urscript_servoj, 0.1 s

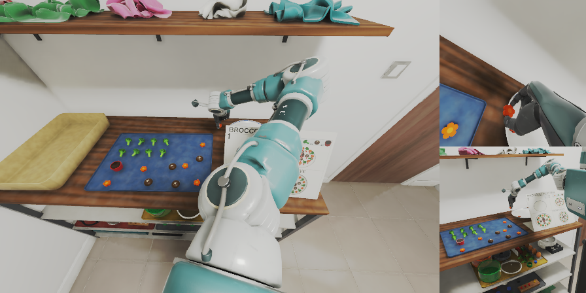R joints 64 115 -95 100 53 -56 94, 226 -692 122, -1 1 -100, 4 -100 -1, 13, tips 15 28 124, 15 67 126, 7 44 66, -10 41 59, -22 41 54. Torso joints 781. Base. Head -76 48. Camera 69 -83 641, 16 -65 -75, -97 -24 0
servoj([1.1249, 2.0046, -1.6522, 1.7406, 0.9315, -0.9772, 1.6412])
rq_move(221)
set_thumb([0.015, 0.028, 0.124])
set_index([0.015, 0.067, 0.126])
set_middle([0.007, 0.044, 0.066])
set_ring([-0.010, 0.041, 0.059])
set_little([-0.022, 0.041, 0.054])
set_torso([0.781])
set_base([0.000, 0.000, 0.0000])
set_head([-1.3255, 0.8374])

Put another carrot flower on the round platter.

servoj([1.1135, 1.9999, -1.7192, 1.5825, 0.9819, -0.8749, 1.6058])
rq_move(254)
set_thumb([0.016, 0.033, 0.123])
set_index([0.016, 0.061, 0.124])
set_little([-0.021, 0.041, 0.054])
set_base([0.000, 0.000, -0.0001])
